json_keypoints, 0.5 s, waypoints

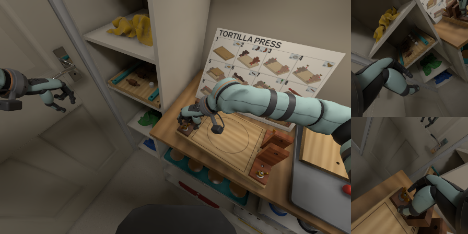R 434 -40 67, 0 -1 -100, 40 91 -1, 27, tips 13 12 104, 13 67 106, 5 37 62. L 431 337 177, 0 0 -100, -93 36 0, 12, tips 12 -22 104, 13 -57 106, 6 -36 62. Base. Camera 147 2 496, 60 1 -80, 1 -100 0
{"right": {"points": [434.4, -39.3, 187.4, 424.8, -61.8, 67.6, 444.0, -18.4, 67.3], "thumb": [12.6, 11.9, 104.2], "index": [12.6, 67.0, 105.5], "middle": [4.7, 36.9, 62.1]}, "left": {"points": [430.6, 337.1, 297.4, 415.6, 342.9, 177.4, 445.8, 331.4, 177.5], "thumb": [12.4, -21.6, 104.4], "index": [12.6, -56.8, 105.7], "middle": [5.6, -36.3, 62.2]}, "base": [0.0, 0.0, 0.000]}

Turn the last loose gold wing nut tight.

{"right": {"points": [422.7, -73.9, 187.6, 412.9, -96.3, 67.7, 431.7, -52.9, 67.4], "thumb": [12.7, 12.2, 104.4], "index": [12.6, 67.1, 105.5], "middle": [4.7, 37.0, 62.3]}, "left": {"points": [430.6, 336.9, 297.5, 415.6, 342.8, 177.5, 445.7, 331.2, 177.5], "thumb": [12.0, -21.2, 104.4], "index": [12.6, -57.5, 105.8], "middle": [5.5, -36.7, 61.9]}, "base": [-0.1, 0.0, 0.000]}
